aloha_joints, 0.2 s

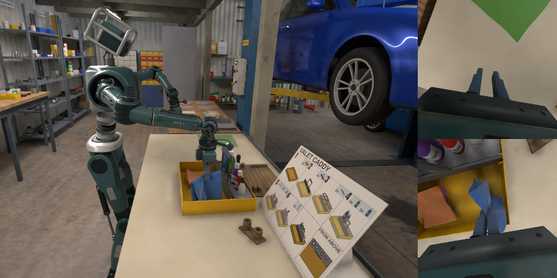R joints 73 70 -81 65 88 -82 -6, 463 -562 133, 0 0 -100, 0 -100 0, 4. L joints 106 56 -124 126 -106 64 -89, 395 222 140, 19 0 -98, 29 -95 6, 22. Torso joints 492. Base. Camera 306 -1448 588, 17 93 -31, 99 -16 4
[1.842, 0.971, -2.156, 2.198, -1.858, 1.123, -1.559, 0.20, 1.277, 1.222, -1.405, 1.129, 1.533, -1.430, -0.099, 0.04, 0.492, 0.000, 0.000, 0.000]

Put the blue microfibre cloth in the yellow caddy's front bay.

[1.842, 0.971, -2.156, 2.198, -1.858, 1.123, -1.559, 0.20, 1.256, 1.227, -1.412, 1.187, 1.510, -1.399, -0.043, 0.05, 0.492, 0.000, 0.000, 0.000]
